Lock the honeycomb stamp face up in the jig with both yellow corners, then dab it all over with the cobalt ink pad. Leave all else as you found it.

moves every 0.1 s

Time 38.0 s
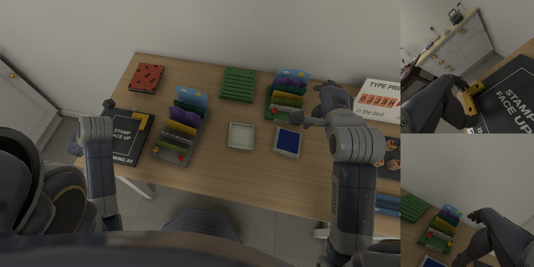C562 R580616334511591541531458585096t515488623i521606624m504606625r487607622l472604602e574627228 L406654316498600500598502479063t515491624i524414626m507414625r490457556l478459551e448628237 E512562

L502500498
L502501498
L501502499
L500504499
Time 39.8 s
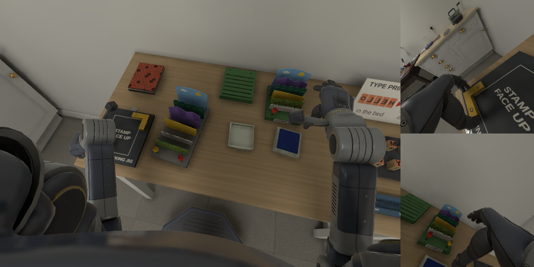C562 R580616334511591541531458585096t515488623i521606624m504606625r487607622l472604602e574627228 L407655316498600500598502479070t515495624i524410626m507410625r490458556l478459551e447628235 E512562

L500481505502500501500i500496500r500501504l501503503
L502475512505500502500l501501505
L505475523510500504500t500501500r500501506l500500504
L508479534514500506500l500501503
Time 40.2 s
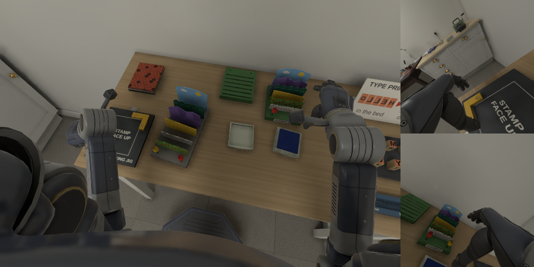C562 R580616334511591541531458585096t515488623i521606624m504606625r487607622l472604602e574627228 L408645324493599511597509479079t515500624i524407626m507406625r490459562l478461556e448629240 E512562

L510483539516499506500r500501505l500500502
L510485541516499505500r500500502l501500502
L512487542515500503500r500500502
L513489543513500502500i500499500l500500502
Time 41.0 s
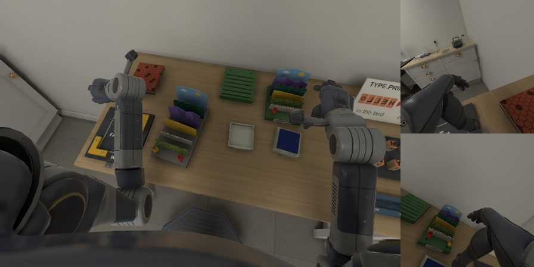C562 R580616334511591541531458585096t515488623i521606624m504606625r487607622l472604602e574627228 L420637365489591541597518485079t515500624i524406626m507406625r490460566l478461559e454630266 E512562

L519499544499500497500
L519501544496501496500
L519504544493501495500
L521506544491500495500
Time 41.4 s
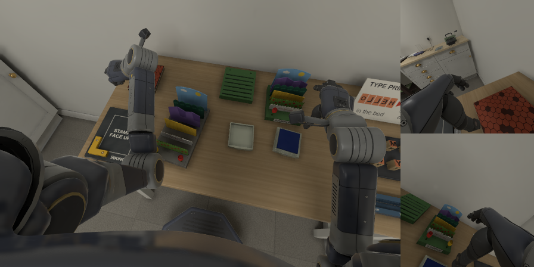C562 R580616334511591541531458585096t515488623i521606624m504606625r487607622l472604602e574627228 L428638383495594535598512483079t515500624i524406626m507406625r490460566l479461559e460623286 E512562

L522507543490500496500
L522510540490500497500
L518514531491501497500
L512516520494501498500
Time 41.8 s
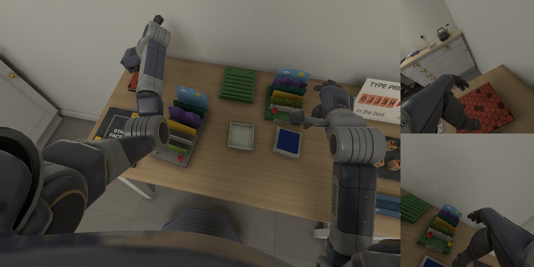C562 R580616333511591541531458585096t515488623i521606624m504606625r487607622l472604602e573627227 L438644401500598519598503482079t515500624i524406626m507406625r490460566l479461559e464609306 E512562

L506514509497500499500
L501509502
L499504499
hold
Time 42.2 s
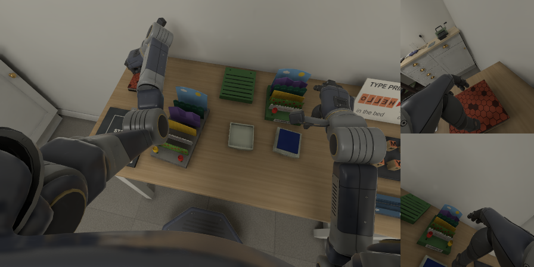C562 R580616333511591541531458585096t515488623i521606624m504606625r487607622l472604602e573627227 L439647402501598517598503482079t515500624i524406626m507406625r490460566l479461559e464606309 E512562

L500500498
hold
hold
Lt500504500i499494498m500497500r500500501
Lt499516497i499482493m499487497r499498515l501501505
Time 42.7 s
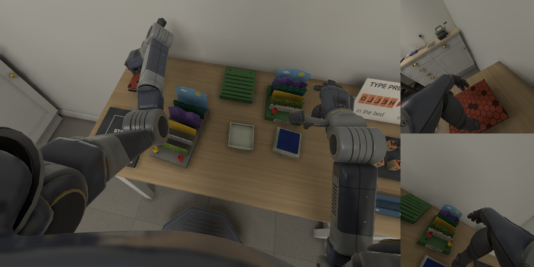C562 R580616333511591541531458585096t515488623i521606624m504606625r487607622l472604602e573627227 L439647402501598518598503482081t515501624i524405625m507406625r490460567l479461559e464606309 E512562

Lt499526490i498474488m498478492r496476541l499493530
Lt501528485i498475486m498471486r494436544l494459545
Lt499520486i498482488m498480489r498414519l489422523
Lt501510492i499490493m499487492r500436496l492424492
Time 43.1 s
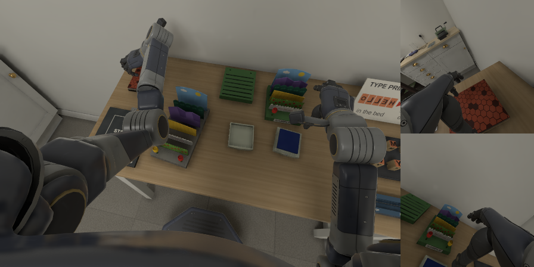C562 R580616333511591541531458585096t515488623i521606624m504606625r487607622l472604602e573627227 L439647402501598518598503482096t515532611i521375610m504376613r485400616l472420606e464606309 E512562

Lm500494495r503471489l496459482
Lt501501497r501492495l501488490
L500501499t500496503i500505504m500505504r501504504l502501501
L500508499i500506505m500505504r500504504
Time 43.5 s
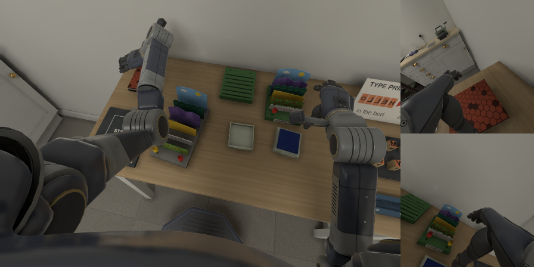C562 R580616333511591541531458585096t515488623i521606624m504606625r487607622l472604602e573627227 L439648402501598518598503482096t515535608i521371608m504371609r487371606l470379589e464606309 E512562

L499514499m500505504r500505504
L499516498t500496503i500503503m500503503
L500514498t500499500i500501500m500500501r500505504l501502502
L500510498t500494503i500504502m500502501r500505504l501503503
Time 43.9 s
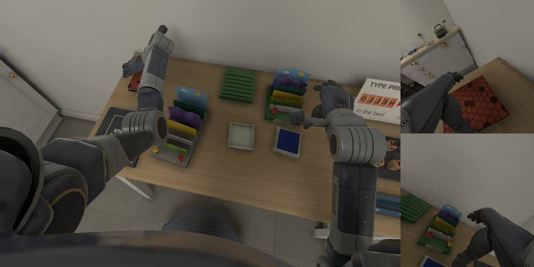C562 R580616333511591541531458585096t515488623i521606624m504606625r487607622l472604602e574627227 L439654402501598518598503482096t515530612i521377613m504376614r487377611l471382592e463607308 E512562

L499506499t500495503i500508506m500507505r500506505l501507506
L499503499t500491506i500510507m500512508r500512508l500512509
L500500499t500493505i500511507m500511508r500513507l500511508
Lt500494504i500512506m500512506r500514505l500509506
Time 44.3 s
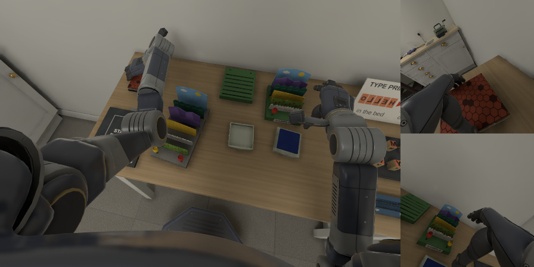C562 R580616333511591541531458585096t515488623i521606624m504606625r487607622l472604602e573627227 L439656402501598518598503482096t515522617i521387620m504387622r488390620l472394601e463607308 E512562

Lt500503499i500510505m500512503r500506502l500503502
Lt500505496i500501500m500501500r500498500l500501500
Lt500494501r500500501
Lt500485505i500504500m499500500r500503501
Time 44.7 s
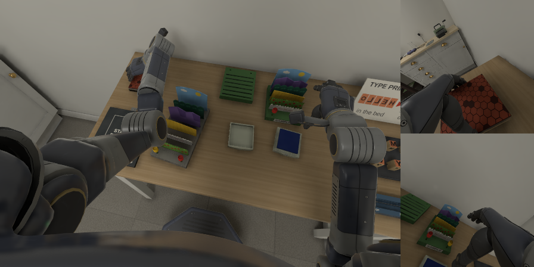C562 R580616333511591541531458585096t515488623i521606624m504606625r487607622l472604602e574627227 L439656402500598518598503482096t515524616i521393622m504393624r487392621l472398603e463607308 E512562

Lt500490504i500503501m500501500r500502501
Lt499497502i500501501m500500501l500499500
Lt498498501i500503501m500501500r500502500
Lt498497501
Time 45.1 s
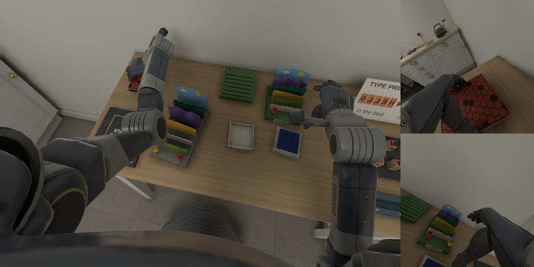C562 R580616333511591541531458585096t515488623i521606624m504606625r487607622l472604602e573627227 L439656402501598518598503481096t516521618i521392622m504392624r487393622l472397603e463607309 E512562

Lt499495502i500504501
Lt499493503r500502501l499499500
Lt499493503i500505502m500502501r501503501
Lt499492502i500506502
L499500499i500507503m500503501l500501501
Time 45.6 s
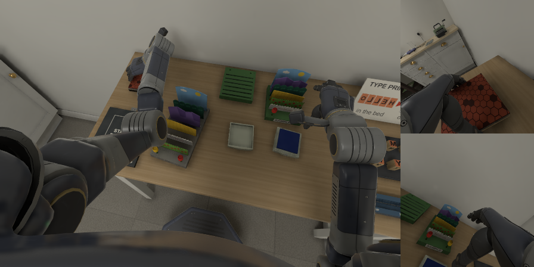C562 R580616333511591541531458585096t515488623i521606624m504606625r487607622l472604602e573627228 L439656402501598518598502482096t516519619i521392622m504392624r488393622l472396603e463607309 E512562

L499496499t498491503i500508503m500504501r500504501
L498490498t497491503i500509503
L497478493501500500500t498490503i500510502l500499499
L495469485503500501500t499489503m500505500r501505501
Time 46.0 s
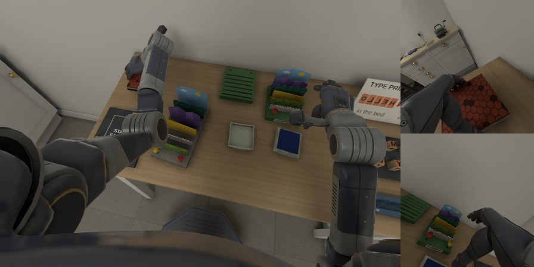C562 R580616333511591541531458585096t515488623i521606624m504606625r487607622l472604602e574627227 L438652401501598518598502482096t516518619i521392622m504392624r487393621l472397603e464608307 E512562

L491472470505500501500
L487480456506500501500i500510503l500497498
L484485449506500502500
L484488448505500502500
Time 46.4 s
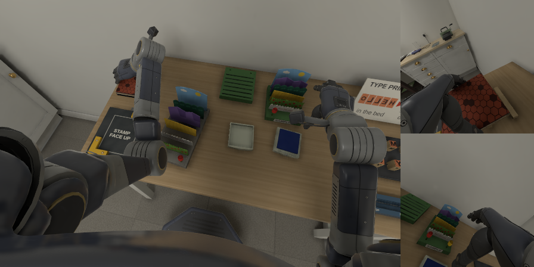C562 R580616333511591541531458585096t515488623i521606624m504606625r487607622l472604602e573627227 L433642384499597526598506482096t516518619i521392622m504392624r488393621l472394601e462621291 E512562

L485493448502500501500t498491502i500511503m501506501
L487496448
L487500447498500501500
L488504447496501500500
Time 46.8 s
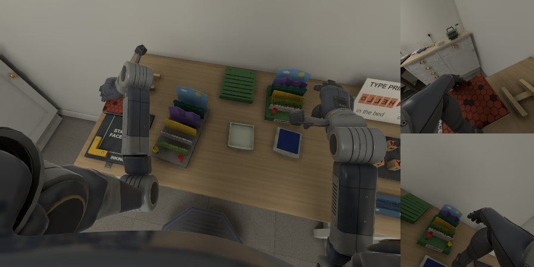C562 R580616333511591541531458585096t515488623i521606624m504606625r487607622l472604602e574627227 L428641364498596528598508482096t516518619i521392622m504392624r488393621l472393600e457629271 E512562

L489508448495501499500
L490511450494501498500t497492502
L492516459494501498500
L494519470496500498500
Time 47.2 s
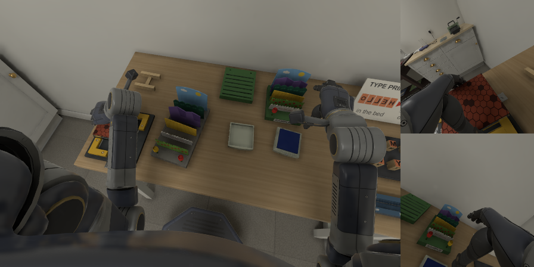C562 R580616334511591541531458585096t515488623i521606624m504606625r487607622l472604602e574627228 L423647340500598519598504479096t515518620i521392622m504393624r488393621l472393600e450631253 E512562

L497516484t498492502r500507502
L499510494
L500505499
hold
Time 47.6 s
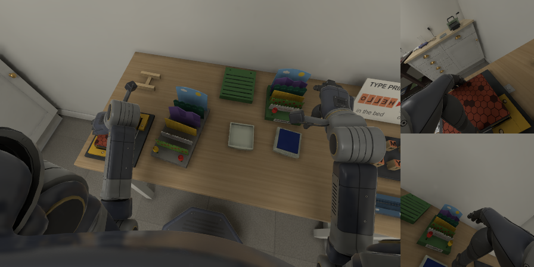C562 R580616334511591541531458585096t515488623i521606624m504606625r487607622l472604602e574627228 L423652336501598518598502480096t515518620i521393622m504393624r488394622l472393600e448630247 E512562

hold
hold
hold
hold
L499498499498501498500
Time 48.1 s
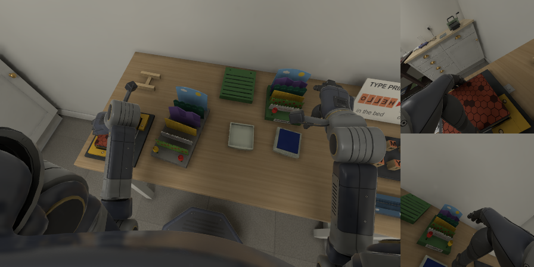C562 R580616334511591541531458585096t515488623i521606624m504606625r487607622l472604602e574627228 L423652336501598518598503480096t515518620i521393622m504393624r488394622l472393600e448630247 E512562

L499498498497502496500
L499500498
L500503499500500499500
L500504499t499492502m500505501
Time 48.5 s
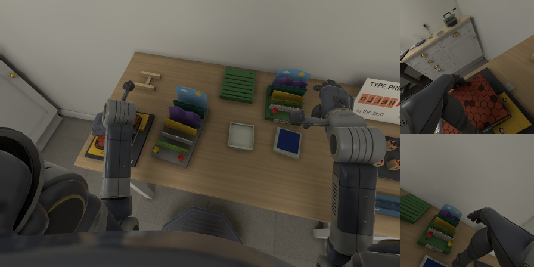C562 R580616334511591541531458585096t515488623i521606624m504606625r487607622l472604602e574627228 L422654336505599515598498478096t515518620i521393622m504393624r488394622l472393600e448630248 E512562

L500504499
L500504499
L500504499
L500504499
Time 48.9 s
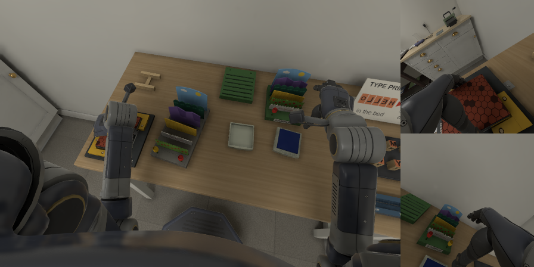C562 R580616334511591541531458585096t515488623i521606624m504606625r487607622l472604602e574627228 L422656336505599515598498478096t516518620i521393623m504393624r488394622l472393600e448630247 E512562

L500504498
L500502498
hold
hold
Rt500499500i500501500
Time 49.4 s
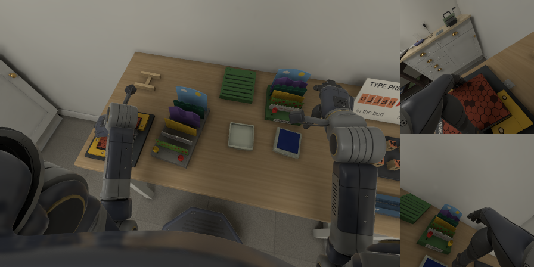C562 R580616334511591541531458585096t515488623i521606624m504606625r487607622l472604602e574627228 L422657336505599515598498478096t516518620i521393623m504394624r488394622l472393600e448630246 E512562

Rt500494498i500507497m500504498r500502499
Rt499486493i500514493m500512493r500508496l500504497
Rt500481488i500519488m500515490r500516490l499511492
Rt501482487i500518487m500515489r500517488l499515488
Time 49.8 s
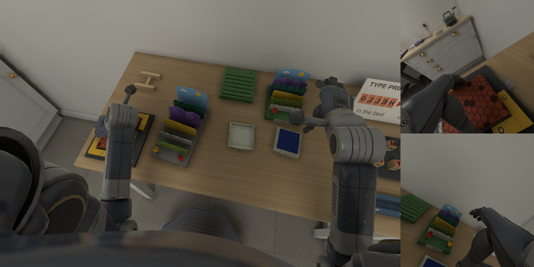C562 R580616334511591541531458585096t515471614i521621616m504619617r487619615l472611598e574627228 L422657336505599515598498478096t516518620i521393623m504394624r488394622l472393600e448630246 E512562

Rt500489490i500512490m500510492l498515486
Rt500495494i500506493m500509493r500508493
Rr500506495
Rt500500499i500501498l499504496
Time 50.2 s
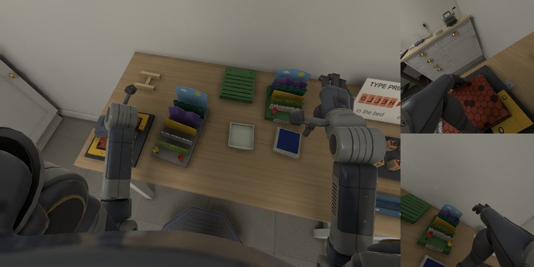C562 R580616334511591541531458585096t515463606i521629608m504630609r487629606l471620589e574627228 L422657336505599515598498478096t516518620i521393623m504394624r488394622l472393600e448630246 E512562

R500500498500498499500t500506506i500490509m500491508r500491508l501492508 Lt501496502i500505502m500503501r500503501
R500502497499493498500t500512510i500488510m500487510r500487510l501489510 Lt500499500i500501500m500501500r500501500
R499503496498488497500t500512509i500486510m500487510r500486510l501489509e520492491 L500498499t500501499i500499499m500498499r500499499l500499499
R499504496497485495500t500510506m500488508r500491506e527488489 L500498499t499502498i500497498m500497498r500497498l500497498
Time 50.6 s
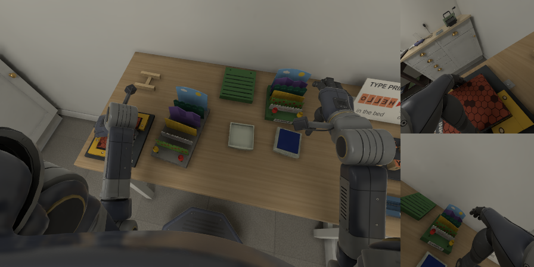C562 R580617333509591540518459589096t515475616i521616618m504617619r487617616l471610598e578626225 L422657336505599515598498478096t517521619i521392622m504392624r488393621l472393600e448630246 E512562

R500505496497484494500i500494503m500494503l500498502e528485488 L500496499t499503498i500496497m500496497r500496498l500496497
R499505496498483493500t500504502i500495503m500495502r500496503 L500492499t501505497i500493496m500491494r500490495l500492494
R498505495499484492500t500503502m500498501 L500487500t497503498i500493497m500491495r500490495
R498505495499484492500t500503502i500501500m500500501r500498501 L502480501501501501500t499501499i500494498r500492495
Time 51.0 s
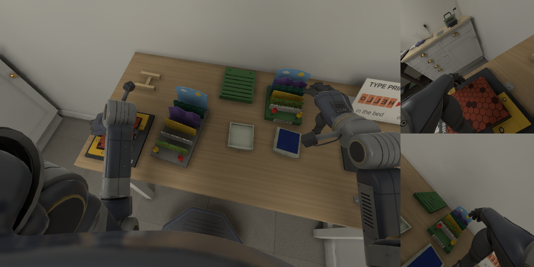C562 R579620331510591540490461592096t515481619i521611621m504611623r487612619l471609599e589619220 L422653336505599516598498478096t515525616i521384618m504383618r488383616l472385594e448630248 E512562

R498505496499484492500t500503500i500495502m500497501 L505476502503504503500t499504497i500493496m500493496r500493494l499496496
R498505496499484492500t500496498i500499500m500499500 L510477505506506505500r500495496
R498505496499484492500t500502500 L512480506507508506500
R499505496498484492500t500511504i500497501m500498501 L513482507508509506500l500499499
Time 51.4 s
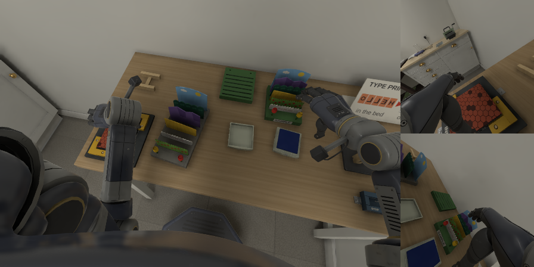C562 R579622330512591540463466587096t515483620i521609622m504610623r487611619l471609599e601610216 L427643339499597524595509469096t515529613i522379614m504377615r488377611l471381590e447630248 E512562

R498505496497483493500t500520506i500492503m500495501 L514483508508509506500i500499499
R498504496497483494500t500518504i500492503m500495501 L515483508507510505500
R498504496496484495500t500491498i500505499m500503499 L516482509506511505500
R498505496495484496500 L517482509505511505500
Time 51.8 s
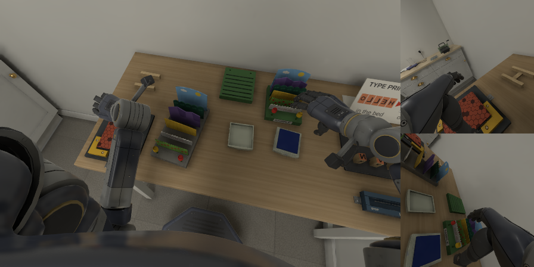C562 R578625328510592538439476576096t515492623i521607623m504608624r487611619l471609599e611598217 L434635344496594534587520456096t515529613i522378613m504377615r488377611l471381590e446630246 E512562

R498505497493483497500 L517482509504512504500
R499506498492484499500 L517483510503513503500
R499508498491485500500 L518482510502513503500
R499511498489485500500 L518482509501512503500
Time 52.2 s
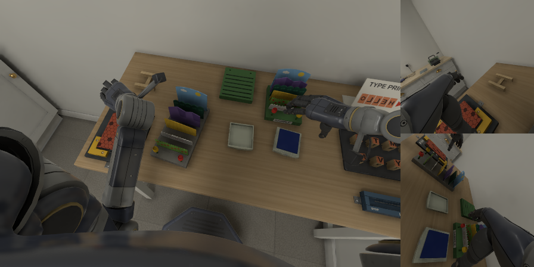C562 R578629327504596527422486561096t515483621i521610622m504610623r487611619l471609599e618590225 L442627348497592538576527440096t515529613i522378613m504377615r488377611l471381590e446630248 E512562

R499512498488486501500 L519482509501513503500
R498513499488487502500 L518482509501513502500
R499513499488487503500 L518482509501513502500
R499513499487488503500 L518483509502513503500
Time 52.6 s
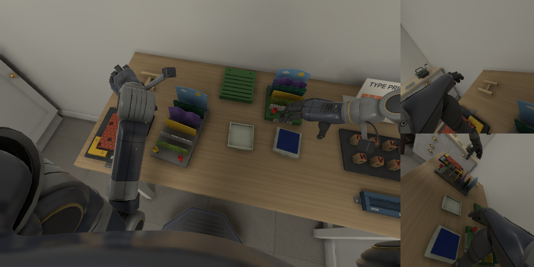C562 R577635326496600508411493545096t515483621i521610622m504610623r487611619l471609599e620587237 L451619353501592539561530427096t515529613i522378613m504377615r488377611l471381590e449631254 E512562

R499516499487489502500 L519484508502513503500
R499524499488489502500e497498530 L519485508501513503500
R499529499491492502500e495503524 L519489507502512503500
R499529499496496501500 L517497506502511502500
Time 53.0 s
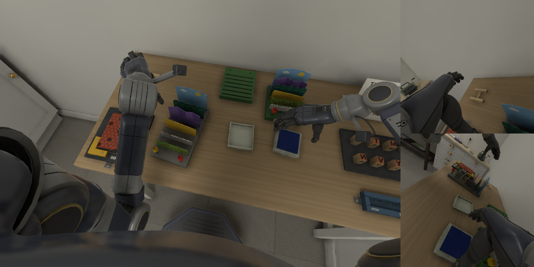C562 R577646325493599492406496533096t515483621i521610622m504610623r487611619l471609599e618587248 L460613357504591541544535417096t515529613i522378613m504377615r488377611l471381590e452630259 E512562

R499524498 L512503504502508502500
R499515499500500499500 L505506501502504501500
R499507499 L501507499
R499502499
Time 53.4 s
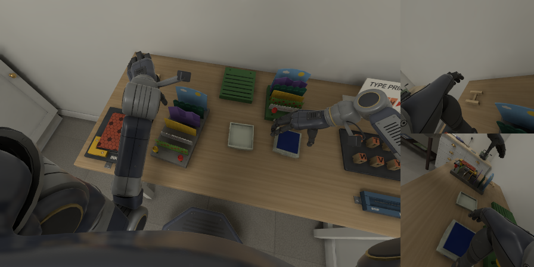C562 R577652326494599491406497533096t515483621i521610622m504610623r487611619l471609599e616590250 L463616358505590542539537416096t515529613i522378613m504377615r488377611l471381590e451631257 E512562

hold
hold
R500508497
R501516495
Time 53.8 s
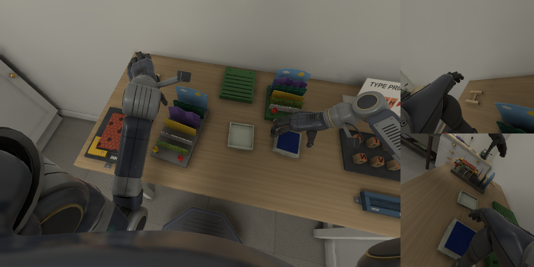C562 R577653325494599491406497533096t515483621i521610622m504610623r487611619l471609599e616591249 L463616358506590542539537416096t515529613i522378613m504377615r488377611l471381590e451631257 E512562

R501517497
R500514499t500504502i500494503m500496502r500495502l501493504e497504502 L499500499
R499510499t500513503i500486503m500489502r500487502l501488507e498501503
R499506499t500513503m500489502
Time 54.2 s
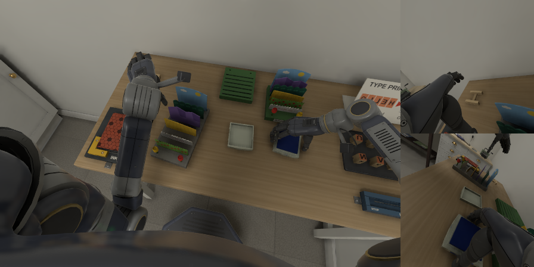C562 R578661324494599491406497533095t515492624i521600625m504603625r488602621l472600605e615594249 L463616358506590542539537416096t515529613i522378613m504377615r488377611l471381590e450631257 E512562

Rt500510502m500489501r500489500
Rt500503500i500499500m500499500r500494500l500496502
Rt500510502i500496501r500499500l500498501
Rt500517502i500493501m500499500r500498501
Rt499520503i500491502m500497501r500497501
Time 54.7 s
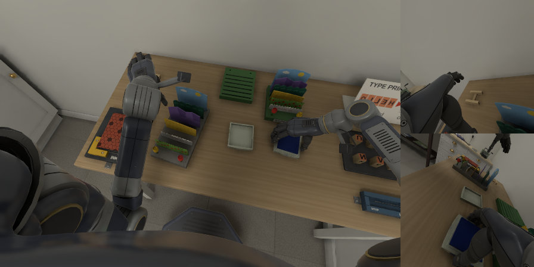C562 R578661325494599491406497533089t516494624i521598625m504599625r487598621l472595607e614594250 L463616358506590542539537416096t515529613i522378613m504377615r488377611l471381590e450631257 E512562

Rt499518502
Rt499519501i500489501m500495500r500497500l500499500
Rt499518501
L499498499
R499495499m500496500r501496501 L501491499501502499500
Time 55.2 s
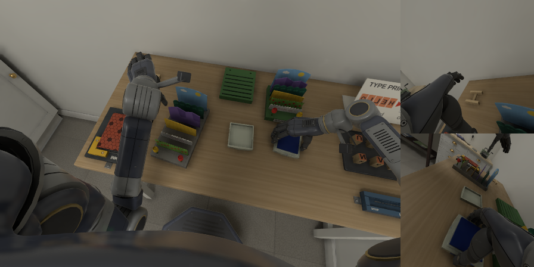C562 R578661325494599491406497533087t515495624i521597625m504598625r487598621l472594607e614594250 L463616358506590542539537416096t515529613i522378613m504377615r488377611l471381590e451631257 E512562

R499488499 L504484498502504497500t500497502i500504503m500504503r500504503l500502502
R499476499 L506484497504506496500l500503503
R499465499r500497500 L508487496505508495500t500497502m500504503
R499455499e511480500 L509489496506509494500t500499501i499500500m499500500l500502502
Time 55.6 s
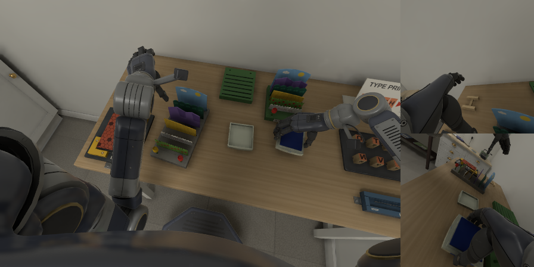C562 R578651324494599492406497533087t515495624i521597625m504598625r488598622l472594607e616591248 L466610357515588546534539414096t515526615i522381616m504381618r488381614l471384593e451631257 E512562

R499448499499501501500e512476501 L509490496506510494500t500497501i499502501m500501500
R497446502497502502500e509476505 L509490497505510494500t500499501i500501501
R494449504495503504500e506478511 L509490497505509493500t500497501i500502501m500502501
R491458507491506507500e503482516 L509491497506509493500t501492503i500505502m500503501
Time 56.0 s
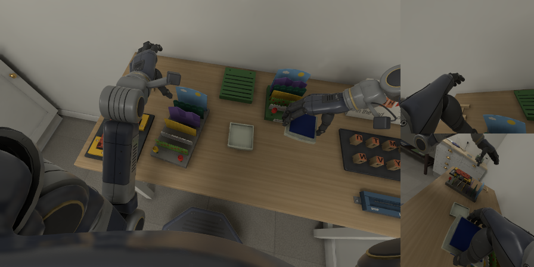C562 R577628325490599488407495536087t515495624i521597625m504598625r487598621l472594607e621580250 L471605356530581550525544414096t515524616i521383617m504382618r488381614l471385594e449631254 E512562

R489466509488509509500 L509490496506509494500t500501500i500499500m500500501
R488474510487509509500 L509490496506509494500t500503499i500498499m500499500
R488480510487509509500 L510490496506509494500
R488484509487509510500 L510491496505509494500
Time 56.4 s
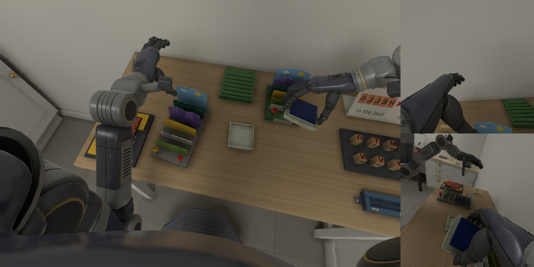C562 R571616329474592471414491549087t515495624i521597625m504598625r487598621l472594607e620576258 L477600355544573552517550415096t515523617i521383617m504382618r488381614l471385594e448631251 E512562

R488487509487509510500 L509491497505509494500
R487489509487509509500e495498513 L509491497506510494500
R487490509488510509500 L510490496506510494500
R487490508488510509500 L509490496505509494500
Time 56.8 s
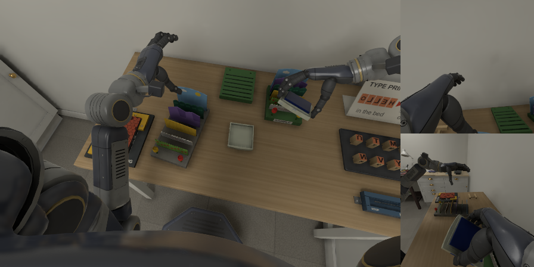C562 R565610333457580459423490563087t515495624i521597625m504598625r487598621l472594607e618576263 L482596354558565550509556418096t515524616i521382617m504382618r488381614l471385594e448630249 E512562

R487490507487509510500 L509491496505509494500
R487490508487509510500 L510491496506509494500
R486490508488509509500 L510491496506509494500
R486489507488509509500t501518502r500496501e497502505 L509492496505509493500
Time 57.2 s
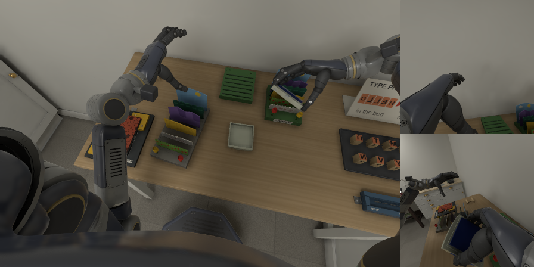C562 R560606336441566453433493574087t515495624i521597625m504598625r487598621l472594607e615579266 L486592353568556547504561421096t515524616i521382617m504382618r488381614l471385594e448630249 E512562

R487489507487509509500 L509492496505509493500
R487490507487510509500 L510492496506509494500
R486490506488510510500 L510492496506510494500
R486490506488509510500i499490502r501498500 L510492496505510494500
